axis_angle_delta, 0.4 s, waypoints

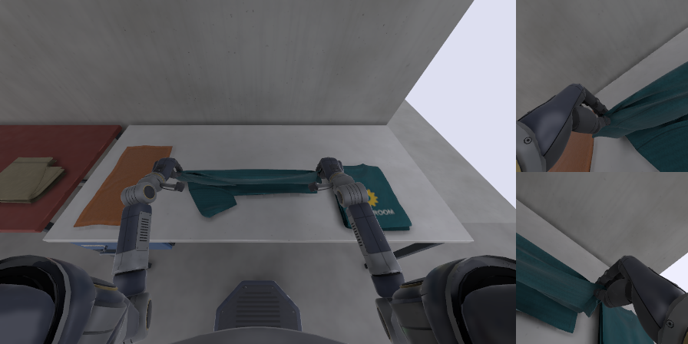R 569 -263 959, 46 0 -89, 89 0 46, 0, tips 17 38 124, 22 53 127, 2 49 125, -12 47 122, -27 87 110. L 568 340 958, 46 0 -89, -89 -1 -46, 1, tips 16 -37 125, 21 -53 127, 7 -52 126, -13 -49 122, -28 -49 109. Base. Head 0 52. Camera 109 0 1536, 62 0 -78, 0 -100 0

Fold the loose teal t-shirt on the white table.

right position: -3.0 -0.1 -2.6; rotation: -0.11 -0.99 0.04 0.5; thumb: 0.4 4.1 -2.3; index: -0.4 -2.8 -1.4; middle: 0.3 -1.2 -0.7; ring: 0.0 0.0 0.0; little: 0.0 0.1 -0.1
left position: -3.1 0.0 -2.7; rotation: 0.13 -0.99 -0.02 0.5; gripper: 0.0; thumb: 0.5 -4.6 -2.6; index: -0.3 2.6 -1.3; middle: -0.2 1.4 -0.8; ring: 0.0 0.1 0.0; little: 0.0 -0.1 0.0
base: 0.0 0.0 0.0
head: -0.1 0.0
